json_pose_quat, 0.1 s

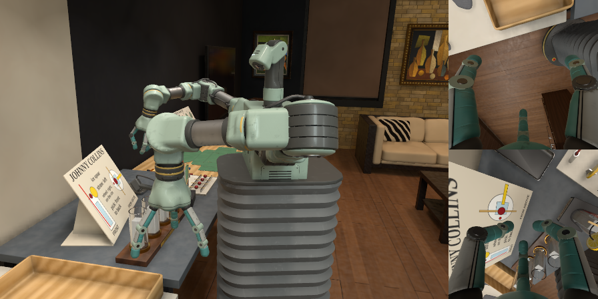R 517 -362 266, 26 -6 -96, -93 24 -27, 38, tips 0 -27 147, 23 13 147, -23 14 147. L 320 439 272, 0 0 -100, 0 -100 0, 142, tips 0 82 147, 71 -41 147, -71 -41 147. Base. Camera 251 1141 670, -6 -96 -26, -100 6 1
{"right": {"position": [0.517, -0.362, 0.266], "rotation": [0.086, -0.608, 0.783, -0.104], "gripper": 0.038, "thumb": [0.000, -0.027, 0.147], "index": [0.023, 0.013, 0.147], "middle": [-0.023, 0.014, 0.147]}, "left": {"position": [0.320, 0.439, 0.272], "rotation": [0.001, 1.000, 0.000, -0.001], "gripper": 0.142, "thumb": [0.000, 0.082, 0.147], "index": [0.071, -0.041, 0.147], "middle": [-0.071, -0.041, 0.147]}, "base": [0.000, 0.000, 0.000]}

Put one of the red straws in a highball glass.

{"right": {"position": [0.497, -0.436, 0.260], "rotation": [0.047, -0.531, 0.843, -0.072], "thumb": [0.000, -0.027, 0.146], "middle": [-0.024, 0.014, 0.147]}}
